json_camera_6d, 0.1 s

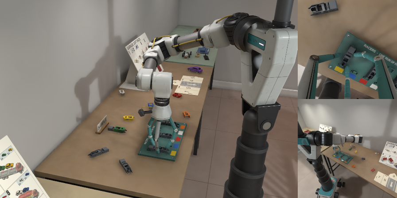R 44 200 1311, -3 91 42, 26 -40 88, 48, tips 0 -29 199, 27 16 200, -27 16 200. Base. Camera 746, 3 -91 -41
{"arm": {"position": [0.044, 0.200, 1.311], "rotation": [-0.966, -0.133, 0.221, 0.257, -0.400, 0.880], "gripper": 0.048, "thumb": [0.000, -0.029, 0.199], "index": [0.027, 0.016, 0.200], "middle": [-0.027, 0.016, 0.200]}, "base": [0.000, 0.000, 0.000]}

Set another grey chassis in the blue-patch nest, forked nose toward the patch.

{"arm": {"position": [0.039, 0.176, 1.295], "rotation": [-0.953, -0.196, 0.231, 0.287, -0.345, 0.894], "gripper": 0.048, "thumb": [0.000, -0.029, 0.199], "index": [0.027, 0.016, 0.200], "middle": [-0.027, 0.016, 0.200]}, "base": [0.000, 0.000, 0.000]}
